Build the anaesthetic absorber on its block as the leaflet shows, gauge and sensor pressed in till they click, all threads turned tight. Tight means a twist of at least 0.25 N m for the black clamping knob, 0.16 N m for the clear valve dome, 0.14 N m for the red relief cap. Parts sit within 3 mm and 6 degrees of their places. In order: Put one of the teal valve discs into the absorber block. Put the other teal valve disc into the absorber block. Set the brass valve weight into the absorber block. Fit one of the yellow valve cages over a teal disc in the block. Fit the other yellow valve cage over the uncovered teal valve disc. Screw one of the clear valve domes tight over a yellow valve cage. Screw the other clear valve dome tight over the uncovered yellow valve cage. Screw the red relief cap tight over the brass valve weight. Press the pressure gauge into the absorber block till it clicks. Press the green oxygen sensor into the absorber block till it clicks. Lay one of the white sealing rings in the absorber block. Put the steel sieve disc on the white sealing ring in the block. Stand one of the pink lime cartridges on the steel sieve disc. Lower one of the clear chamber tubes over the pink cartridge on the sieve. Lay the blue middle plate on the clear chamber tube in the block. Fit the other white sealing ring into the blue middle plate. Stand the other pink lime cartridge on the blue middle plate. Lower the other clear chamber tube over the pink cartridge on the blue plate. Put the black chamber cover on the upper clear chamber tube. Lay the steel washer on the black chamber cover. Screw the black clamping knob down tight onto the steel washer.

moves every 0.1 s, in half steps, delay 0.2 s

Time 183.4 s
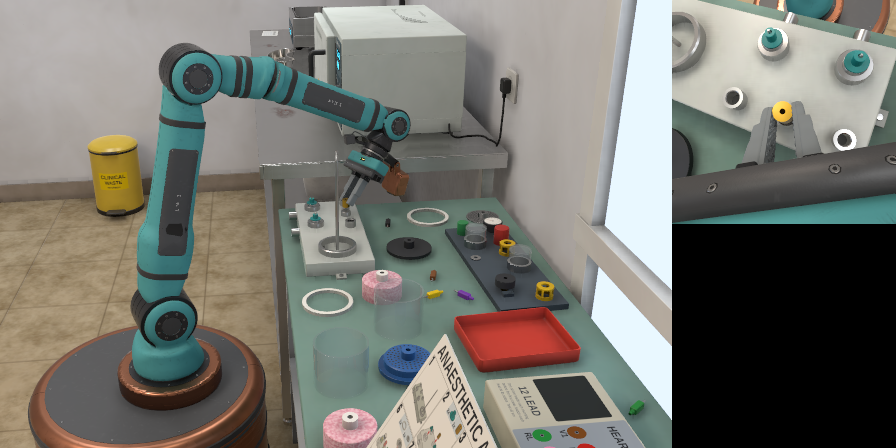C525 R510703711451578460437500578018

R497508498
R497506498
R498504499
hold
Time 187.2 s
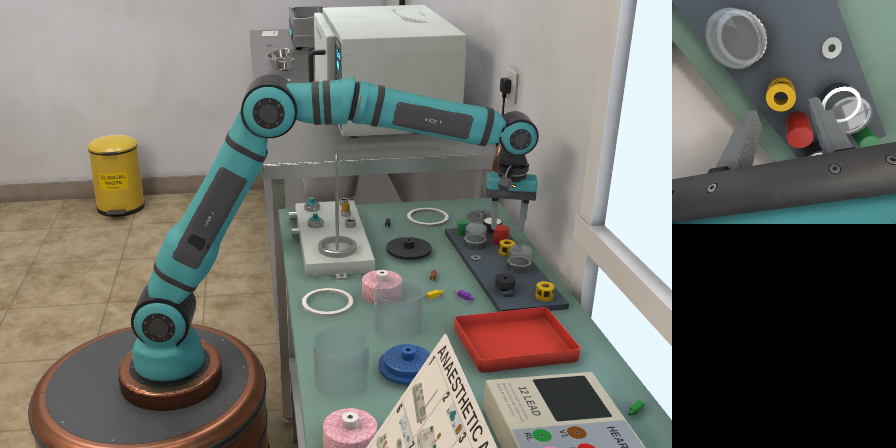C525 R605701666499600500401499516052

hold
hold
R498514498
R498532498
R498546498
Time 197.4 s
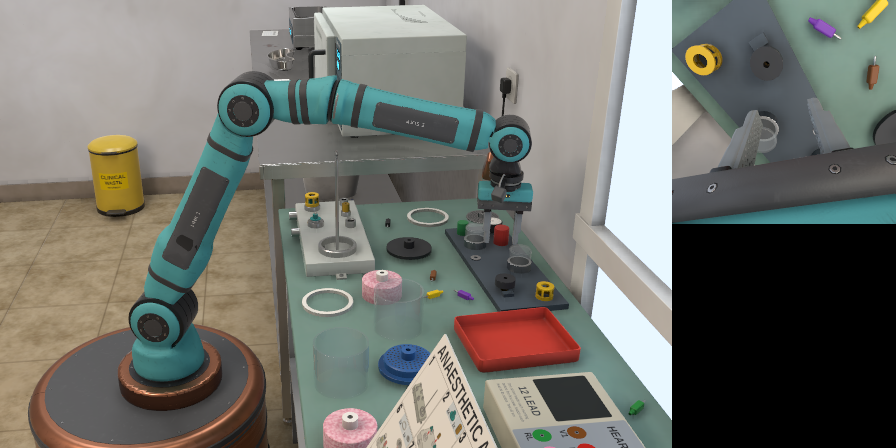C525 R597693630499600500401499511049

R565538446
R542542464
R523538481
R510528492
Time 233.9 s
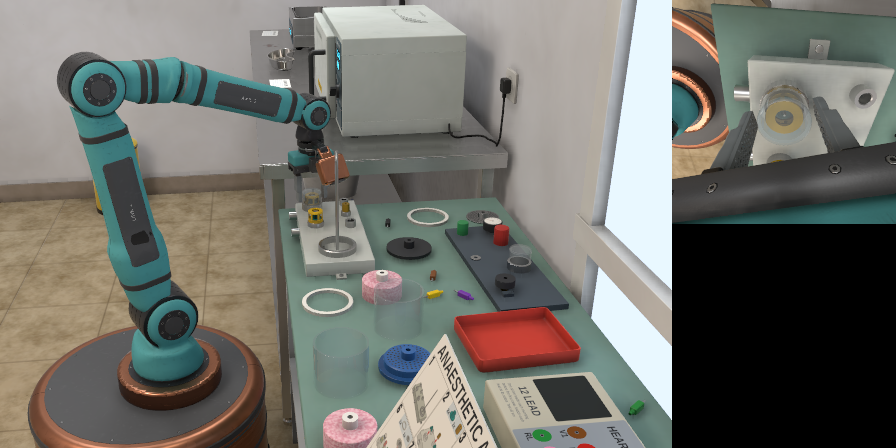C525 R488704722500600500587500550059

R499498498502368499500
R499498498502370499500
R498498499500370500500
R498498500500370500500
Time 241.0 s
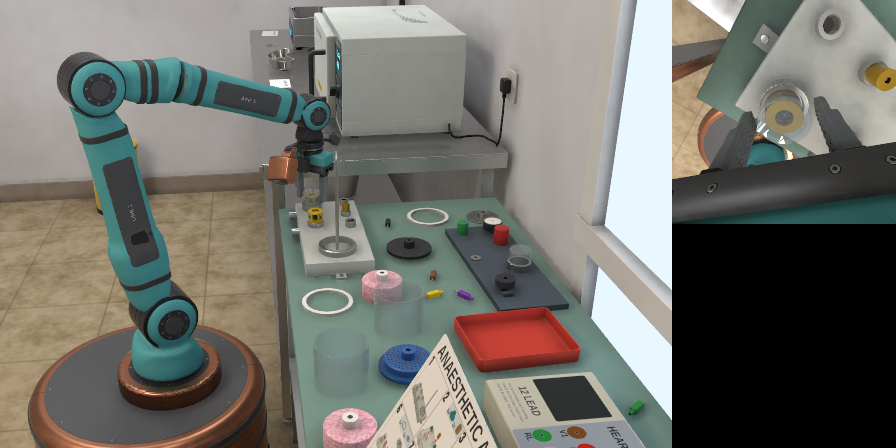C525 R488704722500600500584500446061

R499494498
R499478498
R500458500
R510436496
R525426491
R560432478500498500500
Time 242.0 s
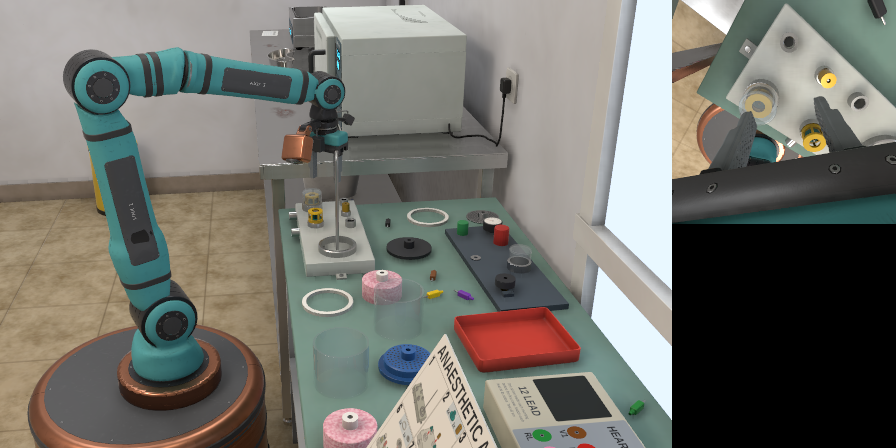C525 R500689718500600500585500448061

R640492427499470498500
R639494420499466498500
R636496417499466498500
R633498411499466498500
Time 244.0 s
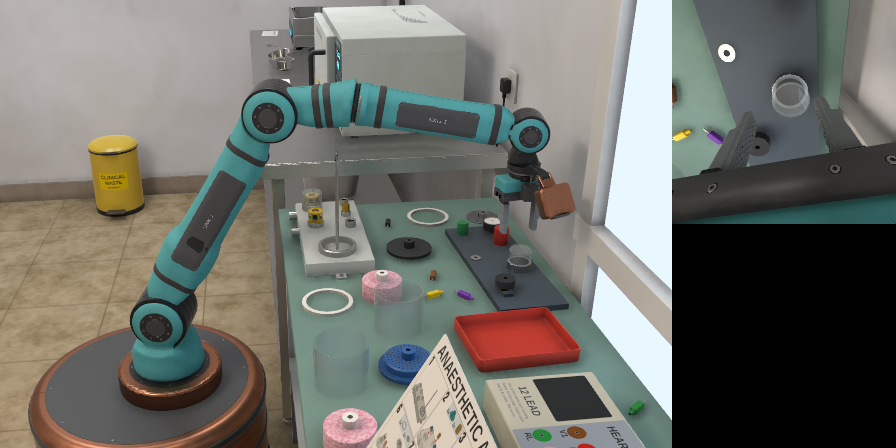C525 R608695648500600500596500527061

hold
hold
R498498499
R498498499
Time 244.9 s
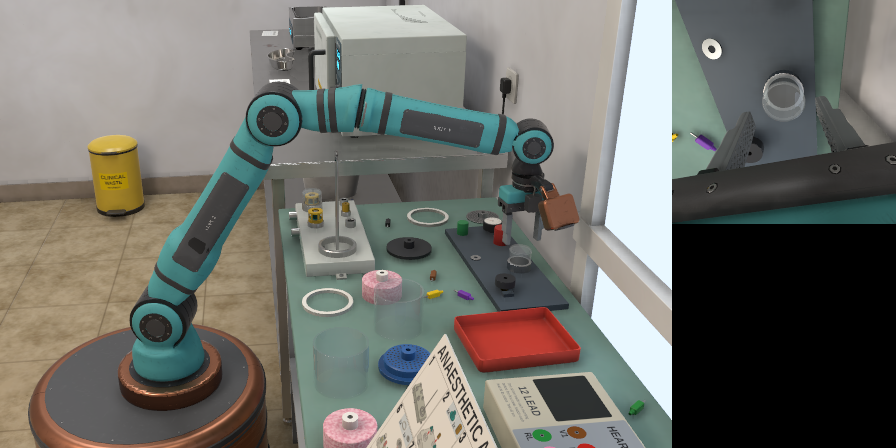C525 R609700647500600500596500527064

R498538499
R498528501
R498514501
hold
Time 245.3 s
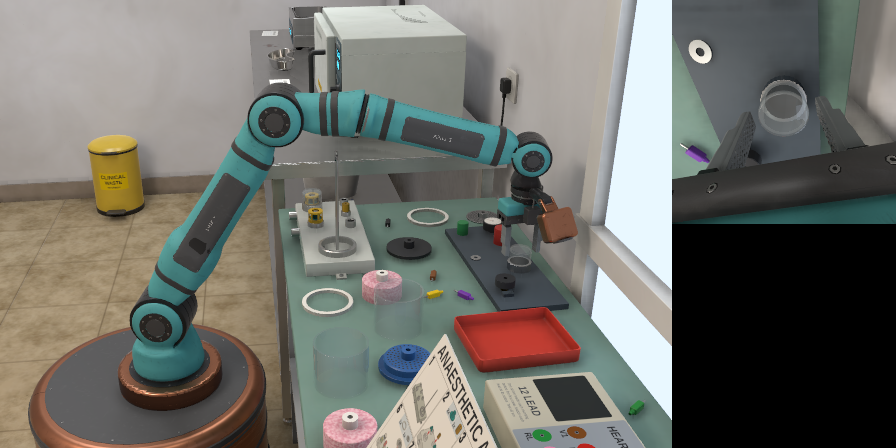C525 R609707647500600500596500527064

hold
hold
R498498499500500500482
hold
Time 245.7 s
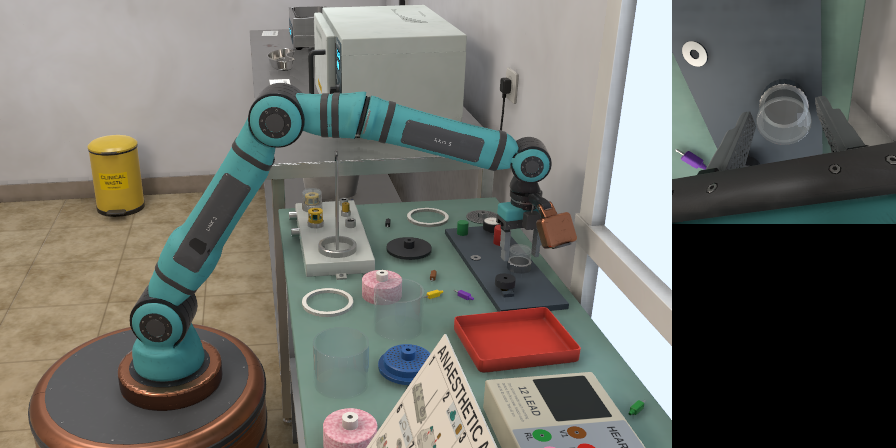C525 R609710647500600500596500527064

hold
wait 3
R496474501
R486450504500498500500
R459426520500492500500
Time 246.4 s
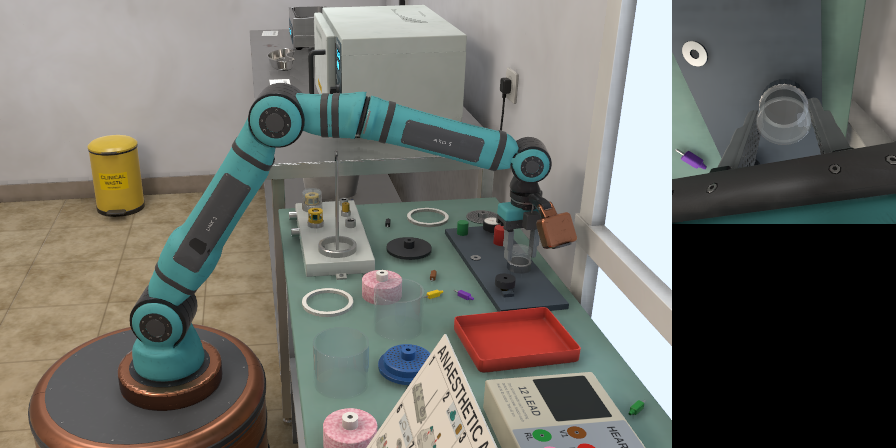C525 R609710647500600500596500527049

R428420536500482500500
R397426551500460500500
R382440558500436500500
R382456558500418500500
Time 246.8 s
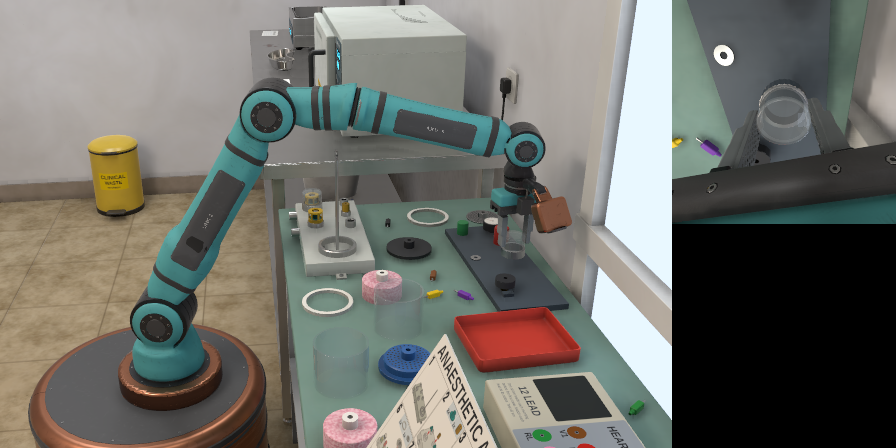C525 R604700650500600500595500531049

R391466555500408500500
R399470551500406500500
R402472547501406501500
R401472548501406502500
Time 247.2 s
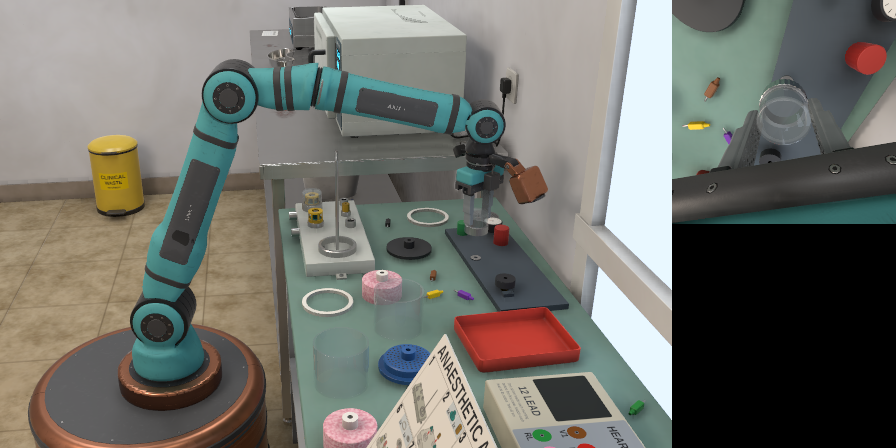C525 R586692659500600499577500564049

R400472546503406501500
R401472548502406499500
R402474548502406500500
R401474549500406500500
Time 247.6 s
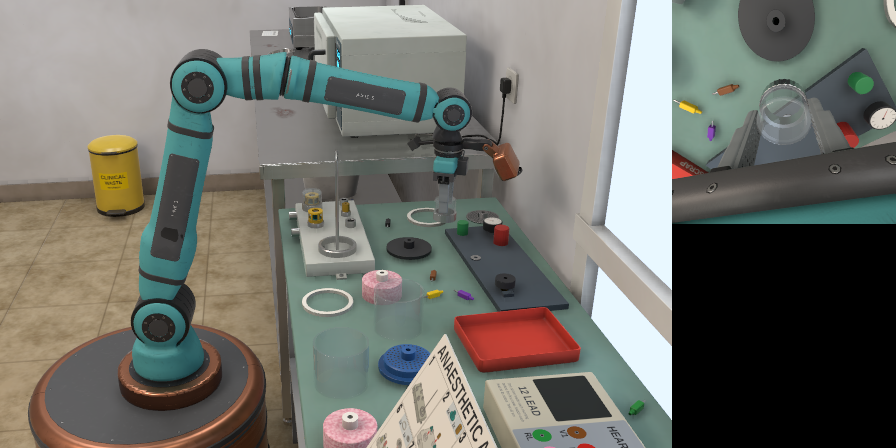C525 R566687668500600499521501598049

R402476550500406500500
R400476549500406500500
R401478549502404501500
R401480547502404501500
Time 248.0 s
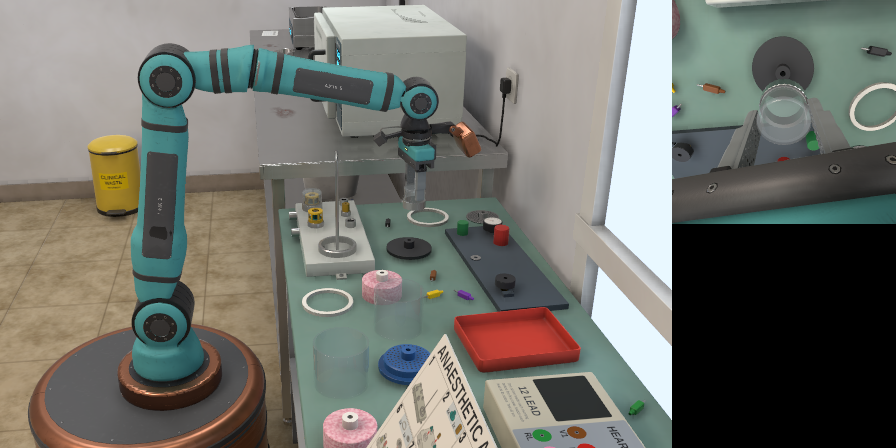C525 R549683677500600499463501593049

R400482545502406501500
R398486543501406501500
R394490540501406502500
R387496537501406502500
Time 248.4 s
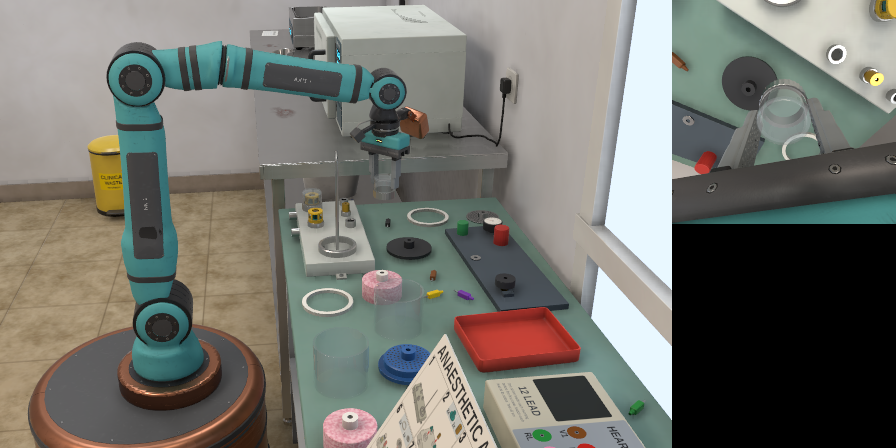C525 R534680685501600500422501562049

R377504535501410502500
R373516528500424502500
R378530522500444502500
R400546514500466500500
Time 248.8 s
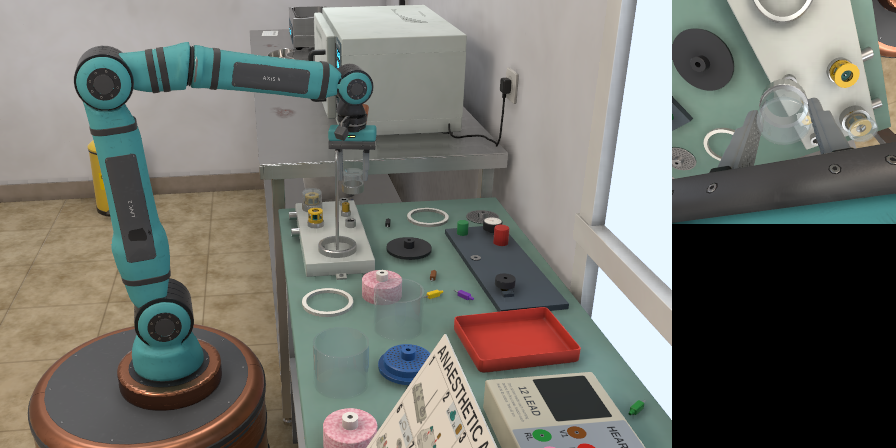C525 R512679693500600500400500502049

R428556507
R458554502
R481544501501500502500
R493526502
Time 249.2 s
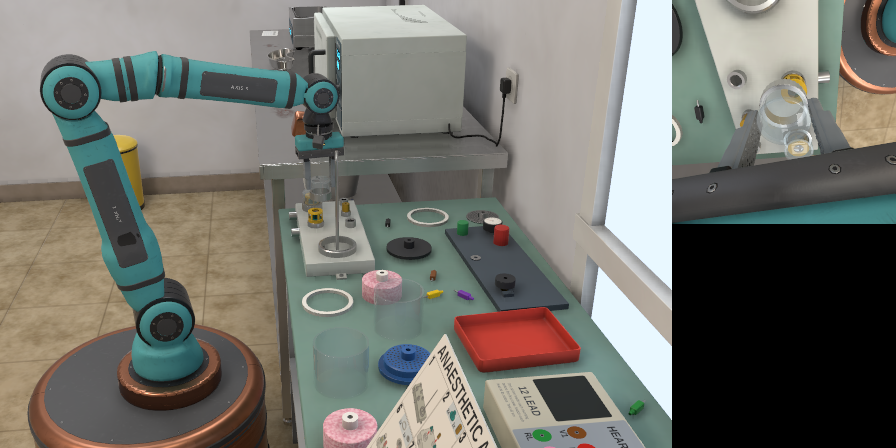C525 R493687696501600499403501475049

hold
hold
hold
R496510499
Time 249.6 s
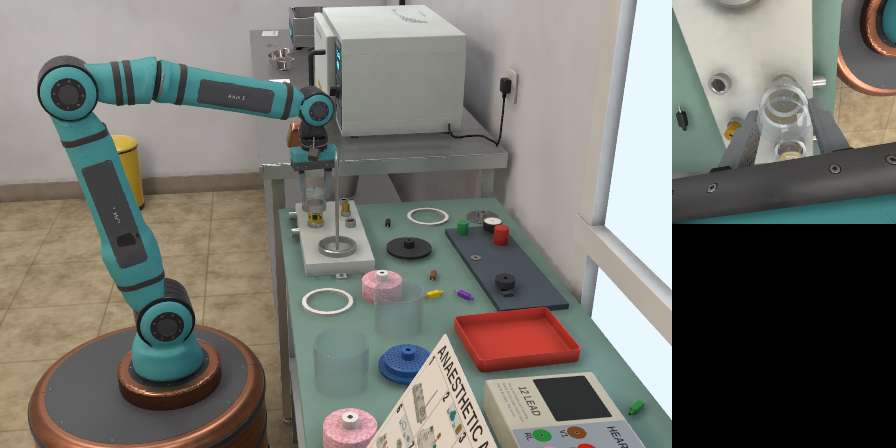C525 R491693696500600500403500475049

R496524499
R498536499
R498536499
R498534499
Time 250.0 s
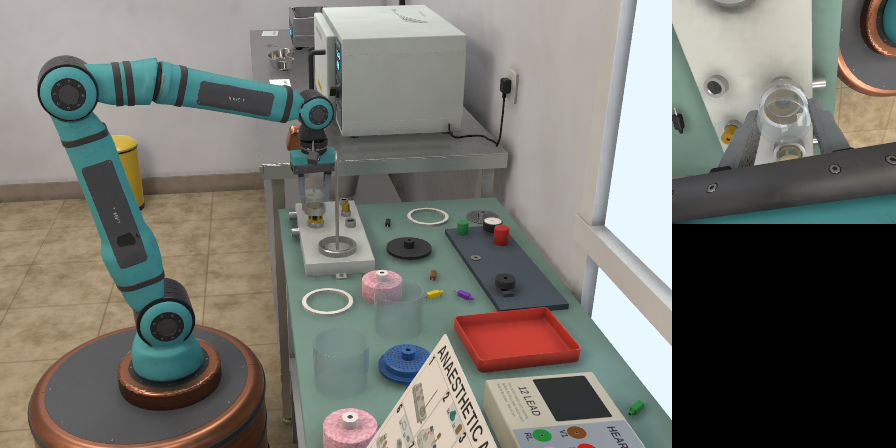C525 R491696696500600500403500475049

R498526499
R498518499
R498510499
hold
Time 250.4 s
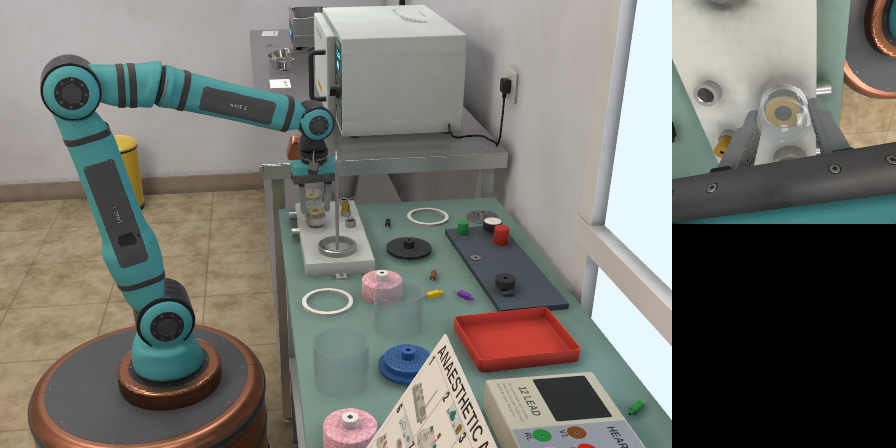C525 R491702696500600500403500475049

hold
R496500499500542500500
R496500499500586500500
R496500499500616500500
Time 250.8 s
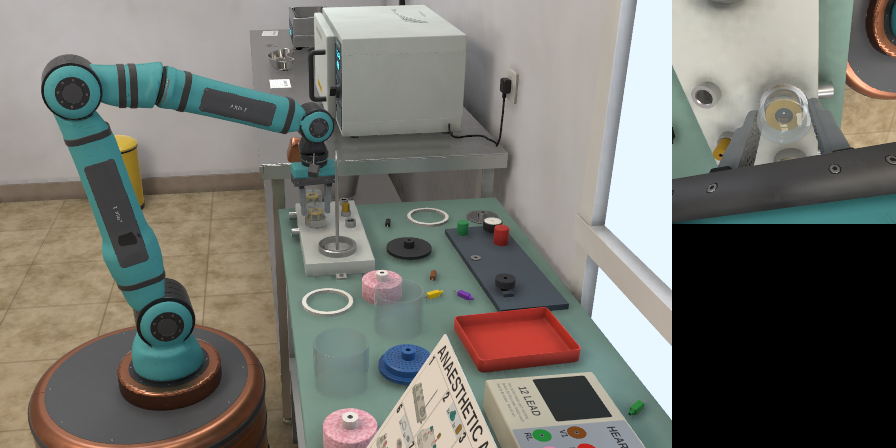C525 R491703696500600500403500476049

R498500500500624500500
R498500498500626500500
R497500499500626500500
R497500499500626500500
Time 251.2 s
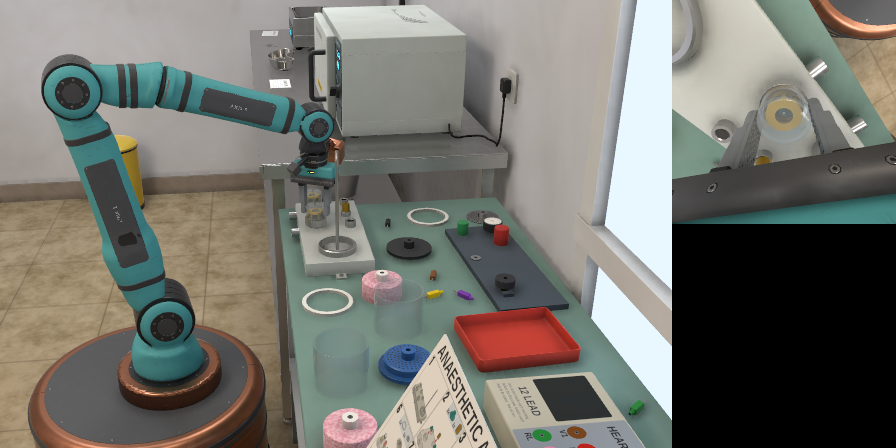C525 R491703696500600500409500542049

R496500498500626500500
R496500499500626500500
R496500498500626500500
R496500499500626500500
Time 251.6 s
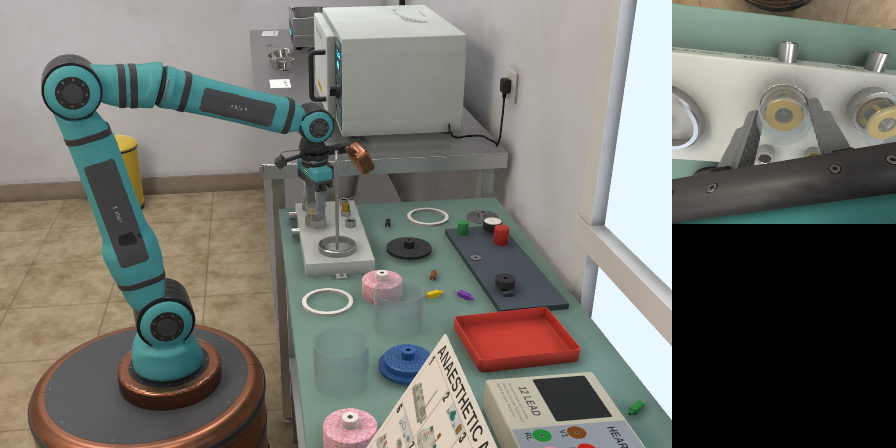C525 R491703696500600500465500594049

R496500498500626500500
R496500499500626500500
R496500499500618500500
R495500498500582500500
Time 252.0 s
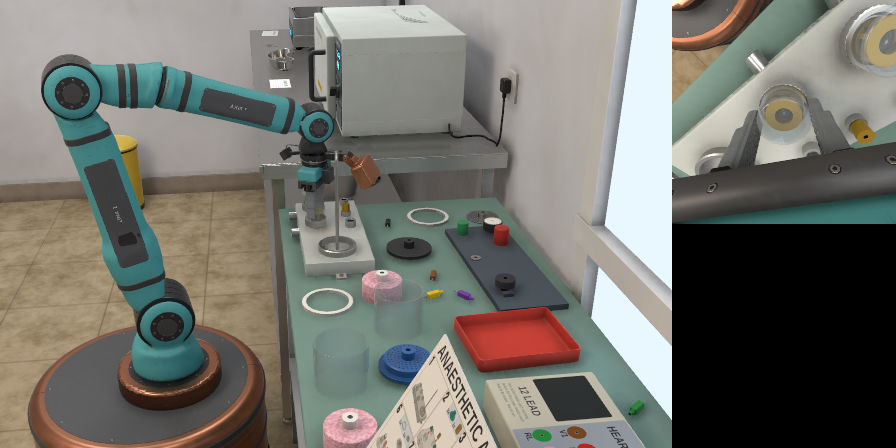C525 R491703696500600500540500591049

R496500498500542500500
hold
hold
hold
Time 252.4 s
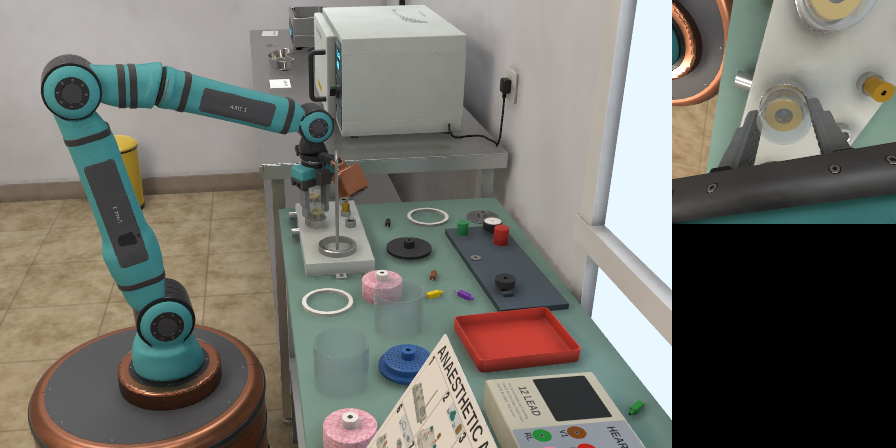C525 R491703696500600500576500565049

R498498499
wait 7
R498498499500500500509
hold
R496500499
hold
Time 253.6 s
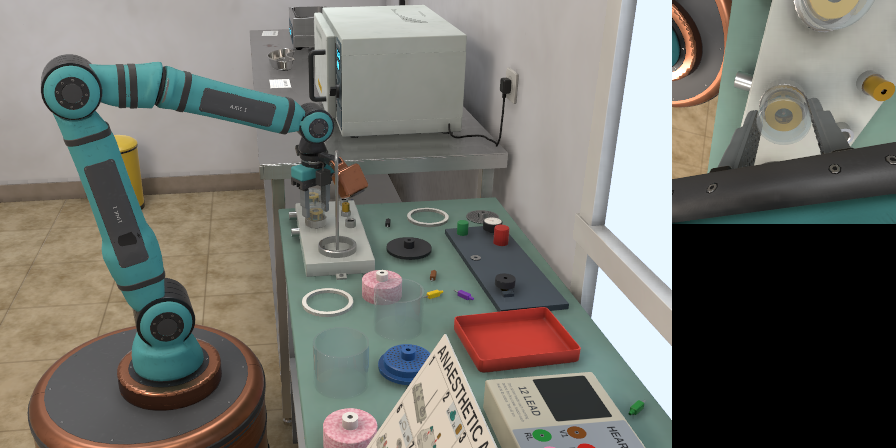C525 R491703696500600500577500564049

hold
hold
hold
R498498499500472500500
R498498499500428500500
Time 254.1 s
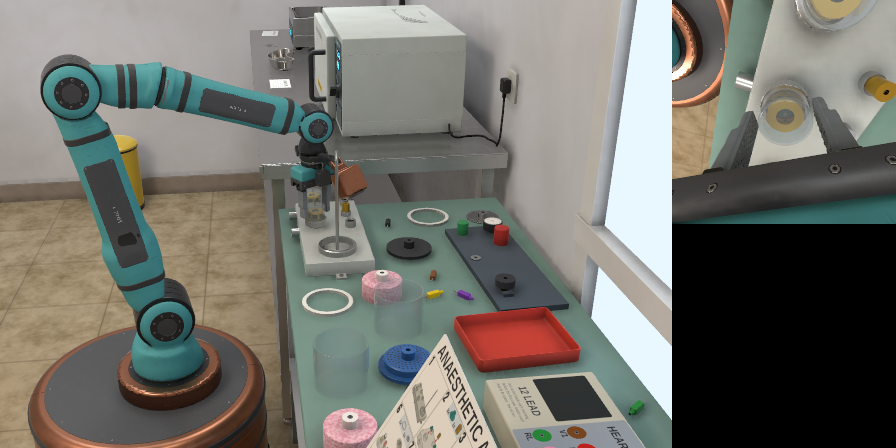C525 R491704696500600500577500564058

R500498500500390500500
R498498501500372500500
R498498501500368500500
R498498501500368500500
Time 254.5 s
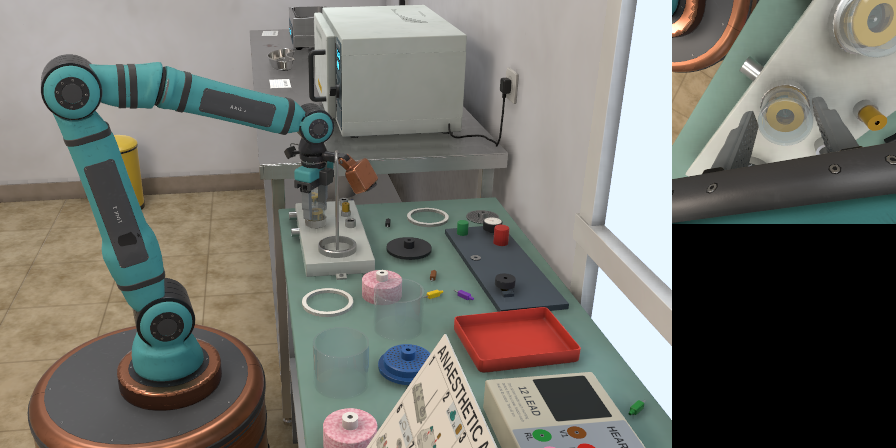C525 R491704696500600500541500591058

R498498500500368500500
R498498500500368500500
R498498499502368501500
R498498499502368501500
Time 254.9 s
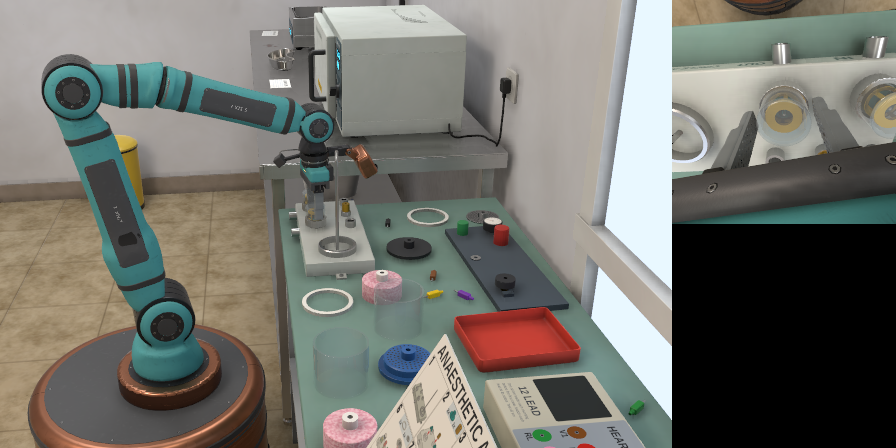C525 R491704696500600500471500596058

R498498499502368501500
R499498498500368500500
R498498501500368500500
R498498500500368500500
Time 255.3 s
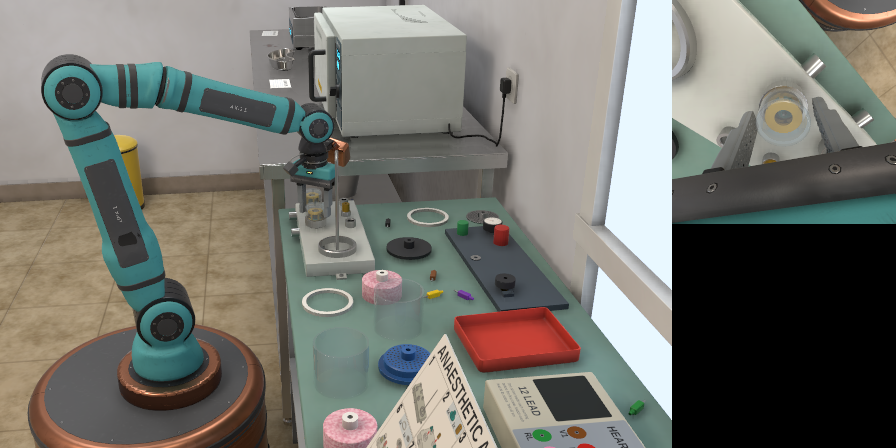C525 R491704696500600500410500544058

R498498500500368500500
R498498500500368500500
R498498499500396500500
R498498499499440502500
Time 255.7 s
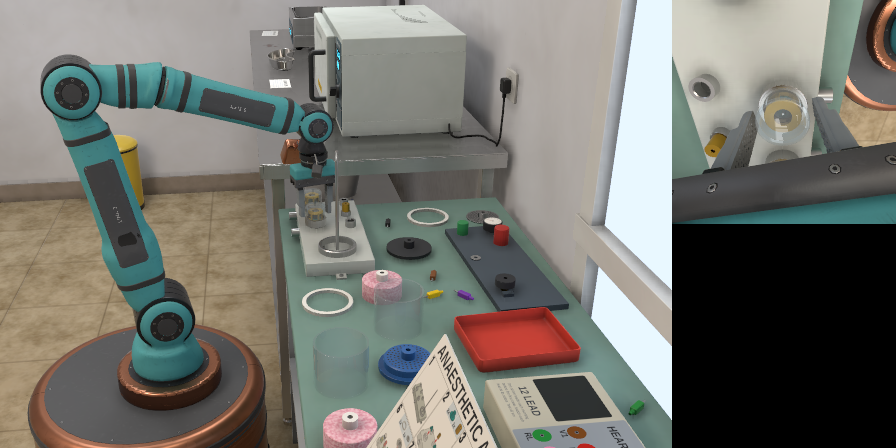C525 R491704696500600500407500464058

hold
hold
hold
R499498501500502500488
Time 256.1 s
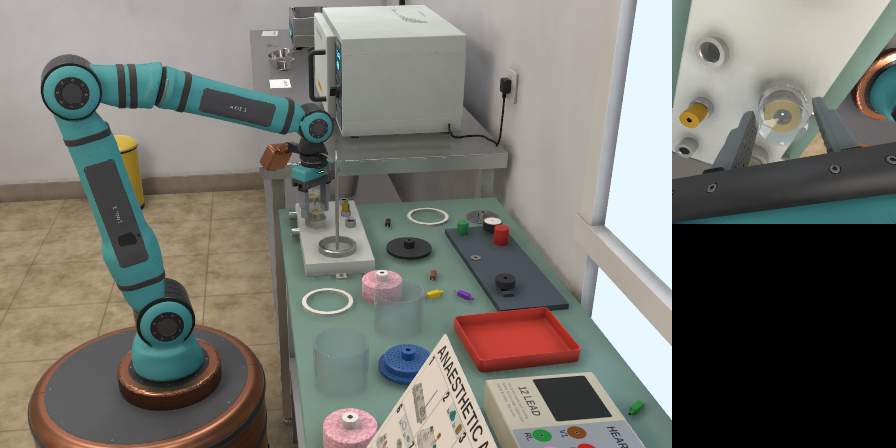C525 R491704696500600500433500426058

hold
hold
hold
hold
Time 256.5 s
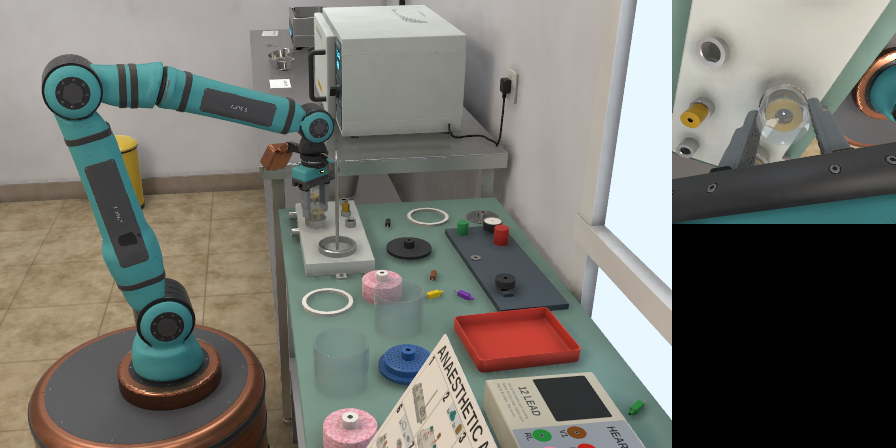C525 R491704696500600500432500426049

R499498499500528500500
R499498499500572500500
R499500499500610500500
R498500499500628500500
R496500498500632500500
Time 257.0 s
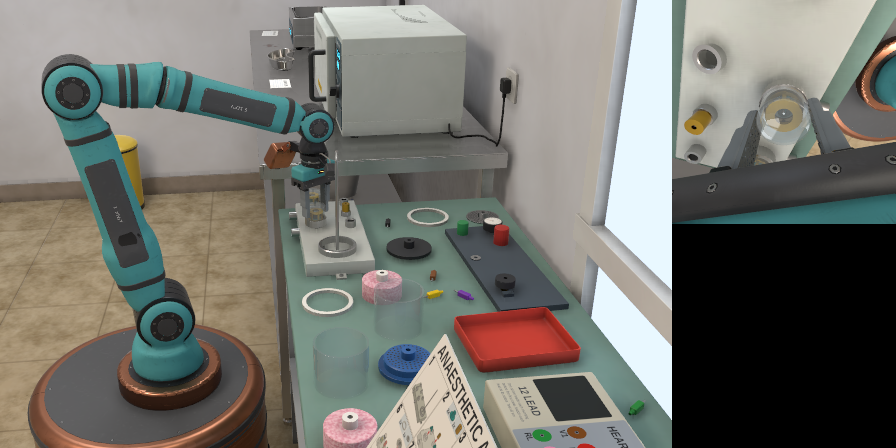C525 R491704696500600500421500438049

R496500499500632500500
R496500498500634500500
R498500498500634500500
R497500499500634500500
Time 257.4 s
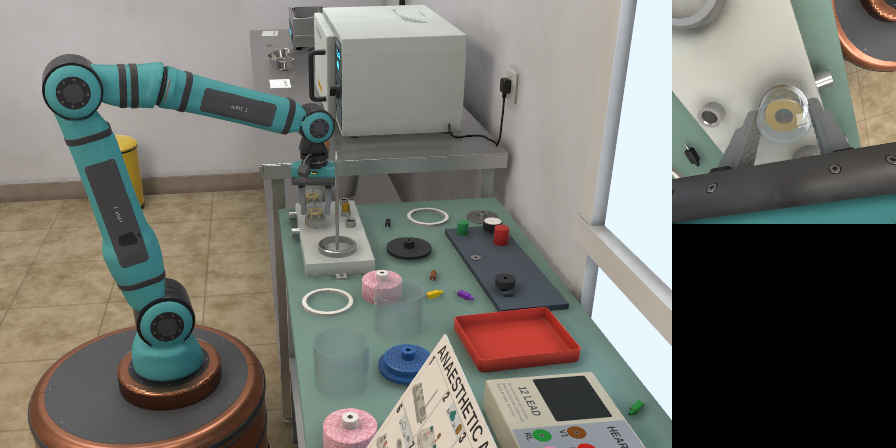C525 R491704696500600500401500513049

R496500498500634500500
R496500498500634500500
R496500499500632500500
R496500498500632500500
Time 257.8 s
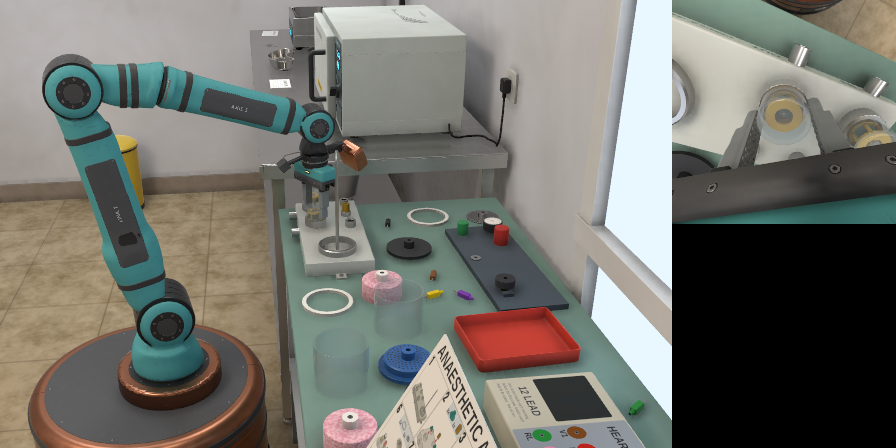C525 R491704696500600500442500582049

R496500499500634500500
R496500500500634500500
R496500499500634500500
R496500500500604500500
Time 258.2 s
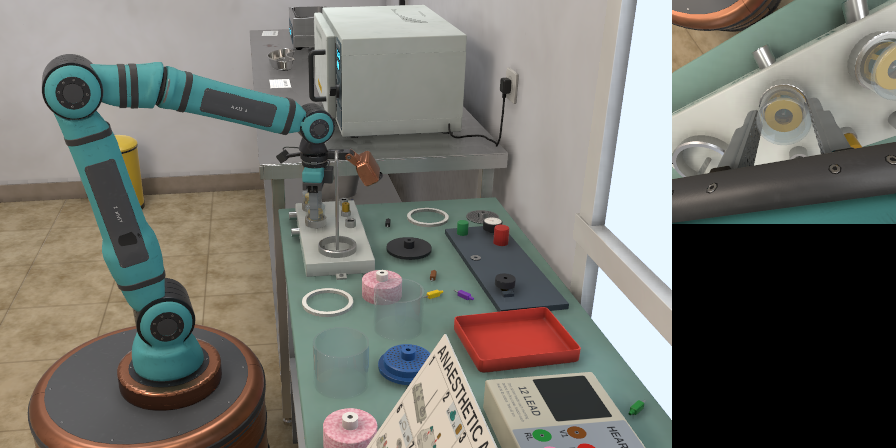C525 R491704696500600500510500600049

R496498501500560500500
hold
hold
hold
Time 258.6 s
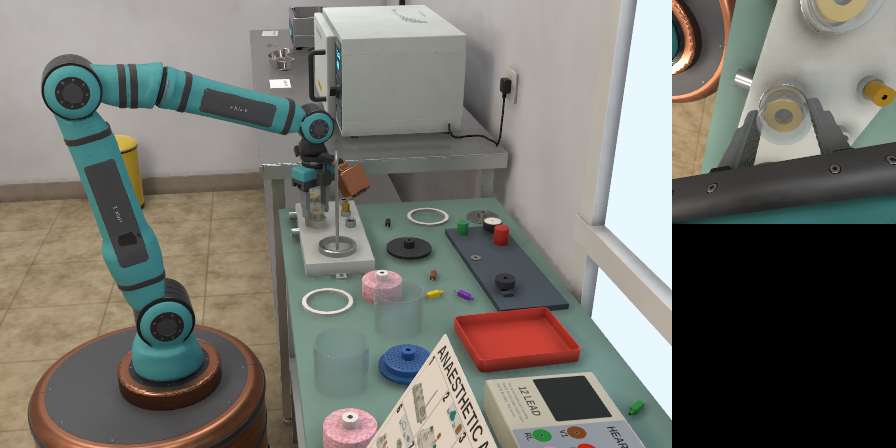C525 R491704696500600500573500568049

R497498500
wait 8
R497498500500500500510
R497498500500500500509
R497498500
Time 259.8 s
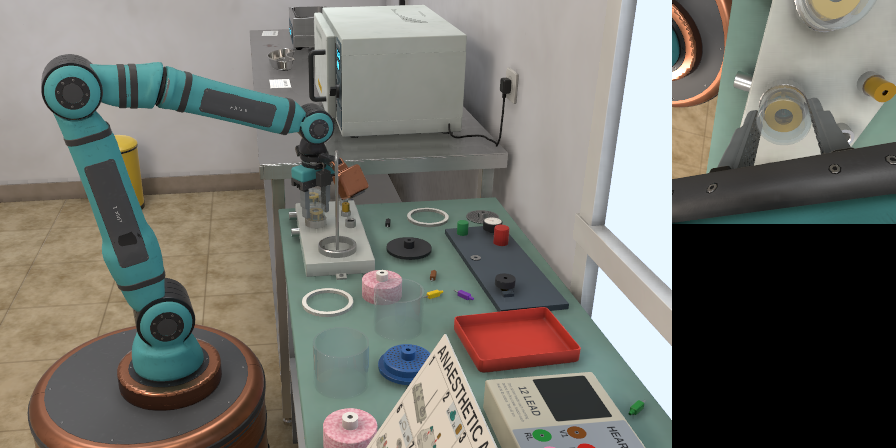C525 R491704696500600500577500564049

hold
R497498500
hold
R497498500500488500500
R497498500500446500500
R498500499500404500500
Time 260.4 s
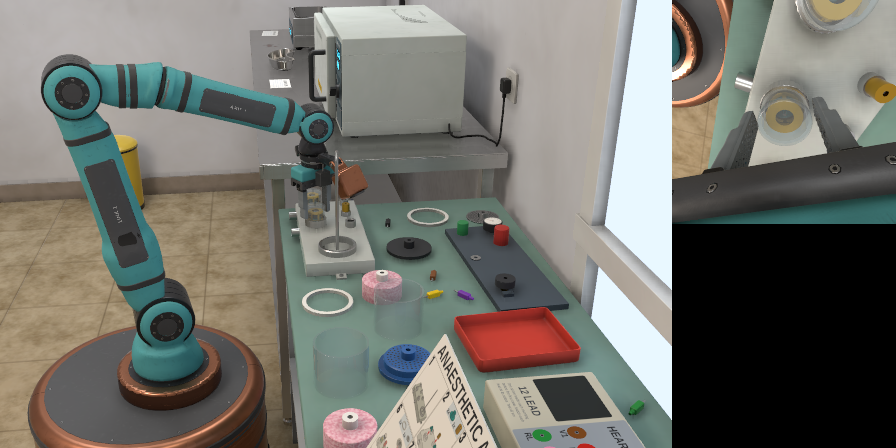C525 R491704696500600500576500564058

R499500499500378500500
R500498500500370500500
R498498501500368500500
R498498500500368500500
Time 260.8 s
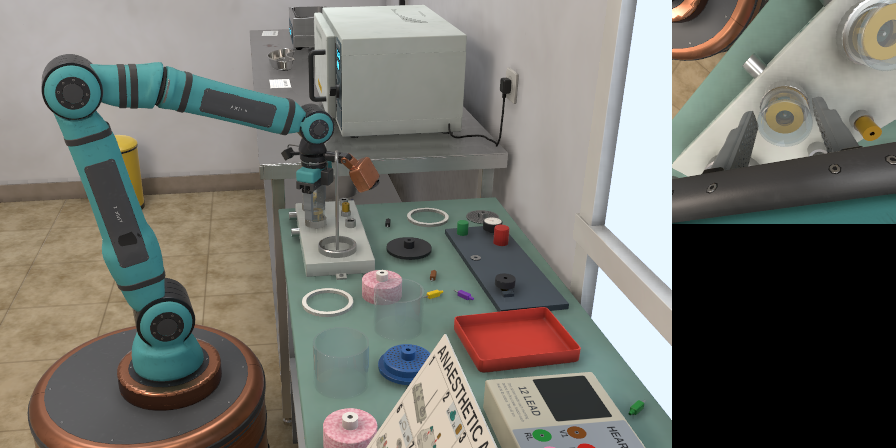C525 R491704696500600500530500595058

R498498500502368500500
R498498500502368498500
R498498499503368499500
R498498499500368500500
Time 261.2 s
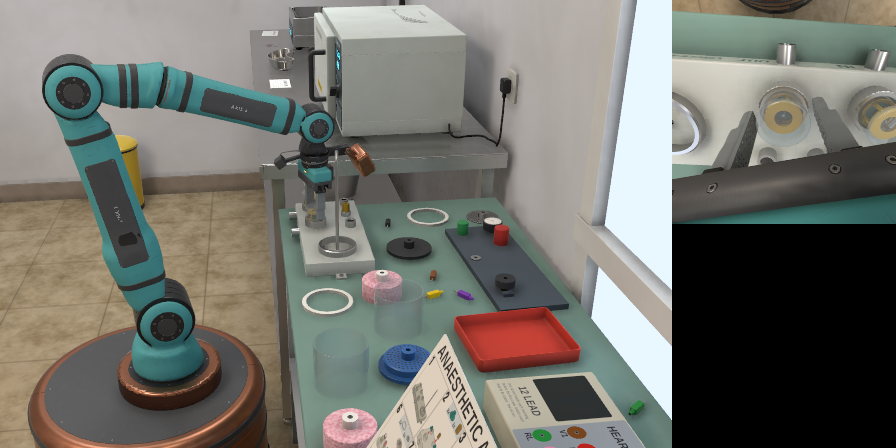C525 R491704696500600500450500587058

R497498500500368500500
R498498501500368500500
R498498501500368500500
R498498500500368500500
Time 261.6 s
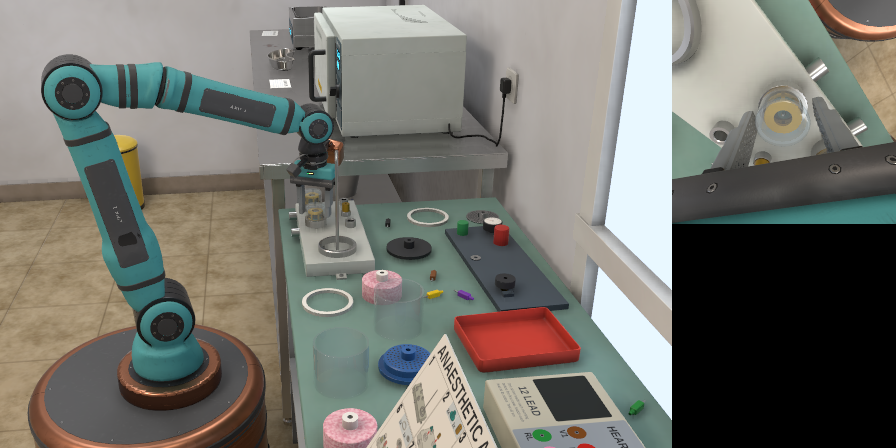C525 R491704696500600500403500523058

R498498500500368502500
R498498499499382502500
R498498499499422502500
R498498499500464500500
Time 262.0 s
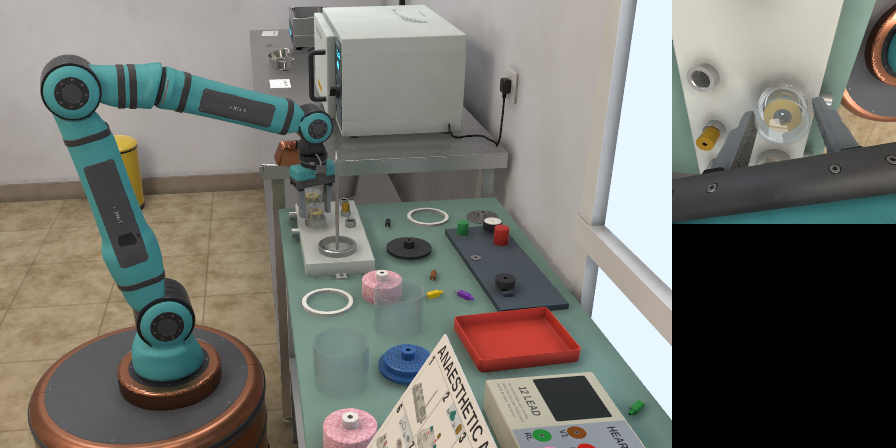C525 R491704696500600500417500445058

hold
hold
hold
R499498501500500500488
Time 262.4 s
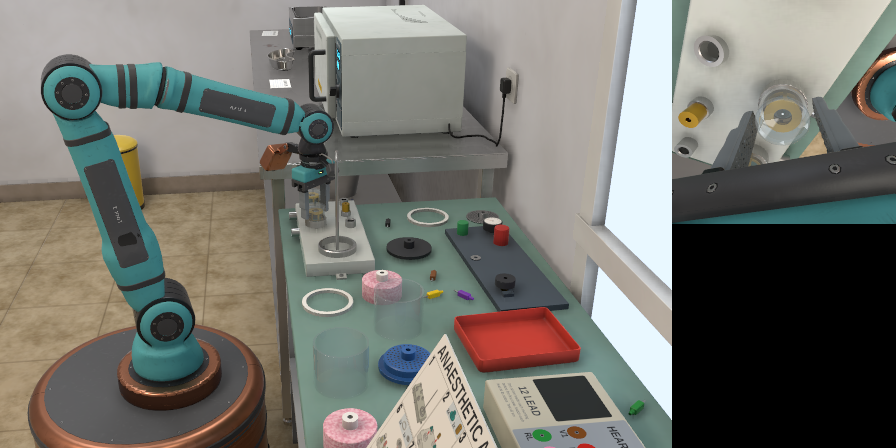C525 R491704696500600500433500426058

hold
hold
hold
R499498499500514500500
R499498499500556500500
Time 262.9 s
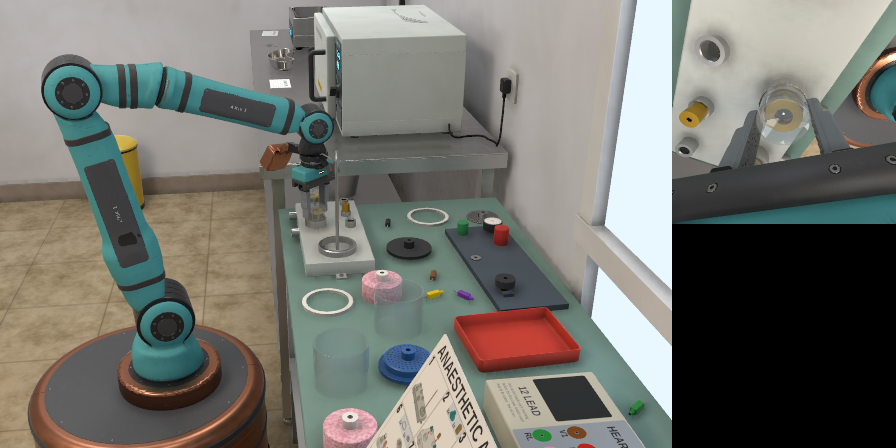C525 R491704696500600500433500426049

R499498499500598500500
R499498499500624500500
R497498498500632500500
R497498497500632500500
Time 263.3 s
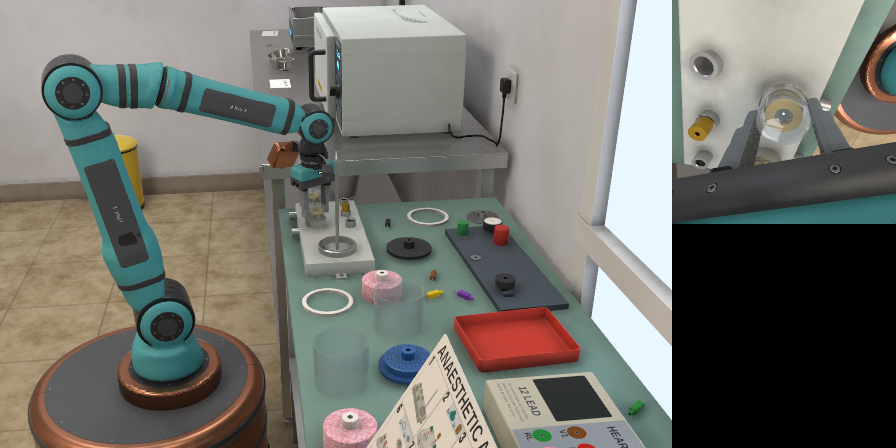C525 R491704696500600500415500447049

R496498497500634500500
R496498498500634500500
R495498497500634500500
R496498497500632500500
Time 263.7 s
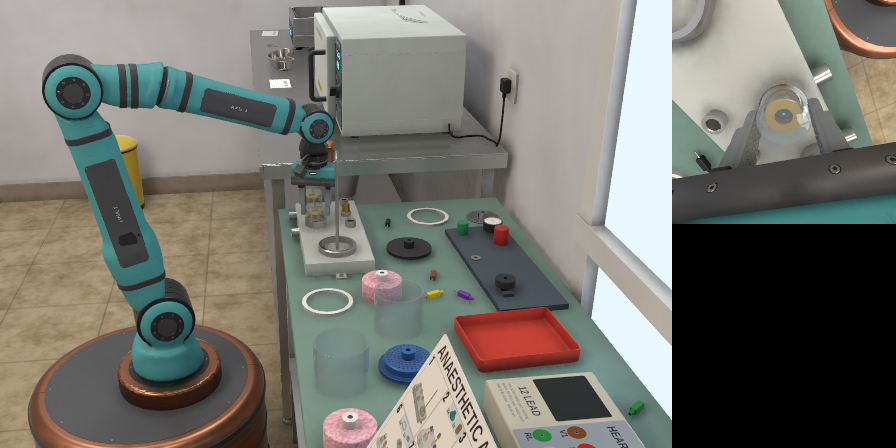C525 R491704696500600500403500525049

R496498498500634500500
R494498498500634500500
R494498499500634500500
R494498498500632500500
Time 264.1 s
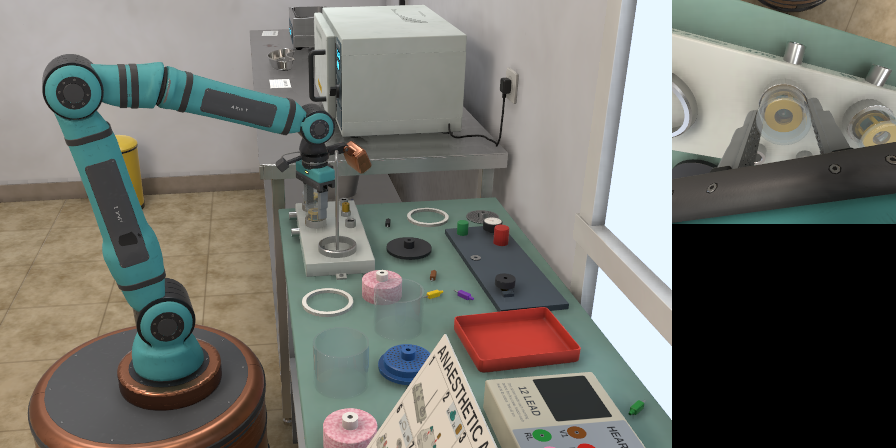C525 R491704696500600500452500588049

R494498499500632500500
R494498501500634500500
R494498500500620500500
R494498501500580500500
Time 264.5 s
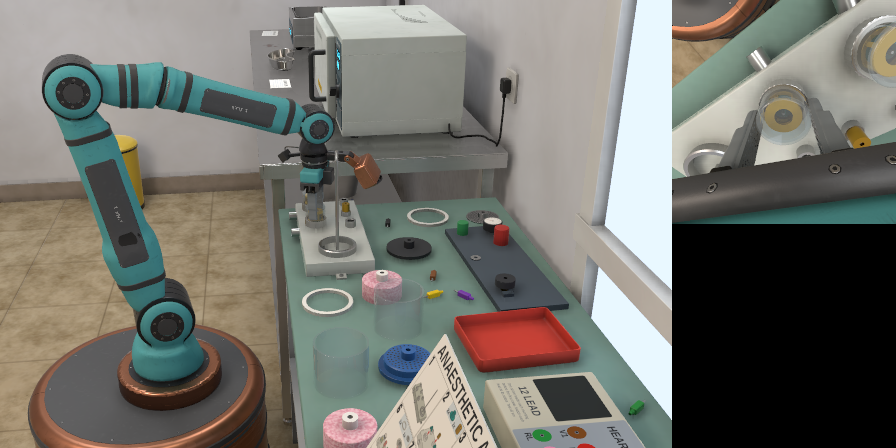C525 R491704696500600500532500595049

hold
hold
hold
hold
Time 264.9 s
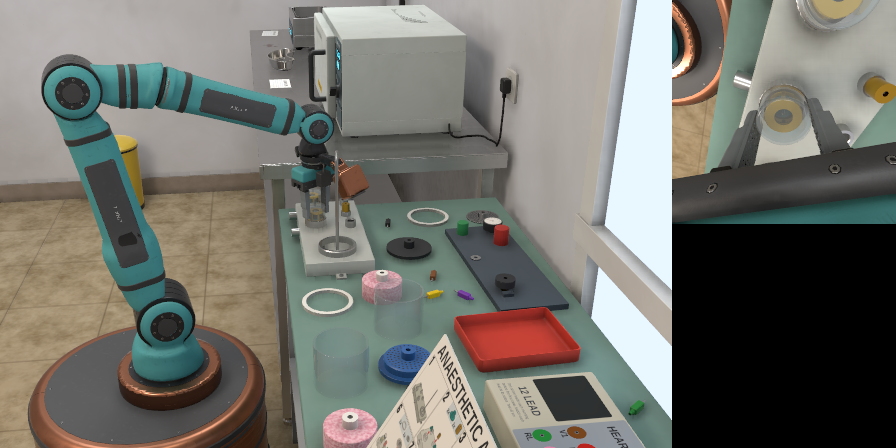C525 R491704696501600500577500564049

R497498500500500500500
hold
hold
hold
R498498499
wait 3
R497498500500500500510
hold
R496498502
